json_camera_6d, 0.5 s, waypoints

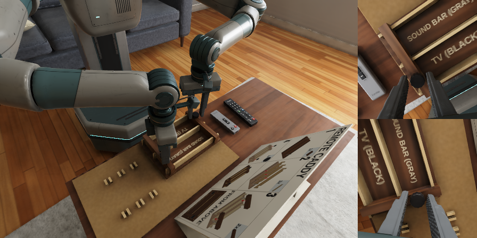R -46 112 602, -3 69 73, 24 71 -66, 36. L 65 -20 728, -3 68 73, -97 16 -19, 35. Camera 1014, 3 -68 -73
{"right": {"position": [-0.046, 0.112, 0.602], "rotation": [0.970, -0.153, 0.188, 0.240, 0.710, -0.662], "gripper": 0.036}, "left": {"position": [0.065, -0.020, 0.728], "rotation": [0.249, 0.713, -0.655, -0.968, 0.160, -0.194], "gripper": 0.035}}

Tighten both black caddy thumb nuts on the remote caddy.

{"right": {"position": [-0.046, 0.112, 0.602], "rotation": [0.075, -0.729, 0.680, 0.997, 0.079, -0.025], "gripper": 0.036}, "left": {"position": [0.065, -0.020, 0.729], "rotation": [0.997, 0.072, -0.022, -0.067, 0.725, -0.686], "gripper": 0.035}}
